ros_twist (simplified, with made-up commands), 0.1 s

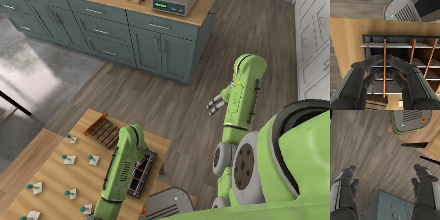R 384 -414 973, 0 0 -100, 19 98 0, 126, tips 18 -74 147, 18 74 147, -18 74 147, -18 -74 147. L 350 18 803, 0 0 -100, -76 64 0, 1, tips 19 8 147, 18 -9 146, -18 -9 147, -18 8 147. Base. Camera 97 -24 1591, 51 -17 -84, -32 -95 0

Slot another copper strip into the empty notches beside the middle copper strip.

right_twist: {linear: {x: 0.000, y: 0.000, z: 0.000}, angular: {x: 0.00, y: 0.00, z: 0.00}}
right_gripper: {position: 0.126}
right_thumb: {thumb_x: 0.000, thumb_y: 0.000, thumb_z: 0.000}
right_index: {index_x: 0.000, index_y: 0.000, index_z: 0.000}
right_middle: {middle_x: 0.000, middle_y: 0.000, middle_z: 0.000}
right_ring: {ring_x: 0.000, ring_y: 0.000, ring_z: 0.000}
left_twist: {linear: {x: 0.000, y: 0.000, z: 0.000}, angular: {x: 0.00, y: 0.00, z: 0.00}}
left_gripper: {position: 0.004}
left_thumb: {thumb_x: 0.000, thumb_y: 0.017, thumb_z: 0.001}
left_index: {index_x: 0.000, index_y: -0.016, index_z: 0.001}
left_middle: {middle_x: 0.000, middle_y: -0.016, middle_z: 0.000}
left_ring: {ring_x: 0.000, ring_y: 0.016, ring_z: 0.001}
cmd_vel: {linear: {x: 0.000, y: 0.000}, angular: {z: 0.00}}
